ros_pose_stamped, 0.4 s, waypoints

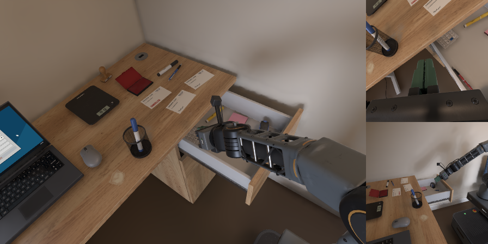R 507 -153 285, 77 -20 -61, -39 -90 -20, 1. Camera 203 193 887, 49 -43 -76, -77 -63 -13
pose: {position: {x: 0.5072, y: -0.1533, z: 0.2851}, orientation: {x: 0.868, y: -0.225, z: 0.442, w: 0.000}}
gripper: {position: 0.0007}

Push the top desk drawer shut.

pose: {position: {x: 0.3846, y: -0.2248, z: 0.2379}, orientation: {x: 0.872, y: -0.164, z: 0.454, w: -0.079}}
gripper: {position: 0.0000}
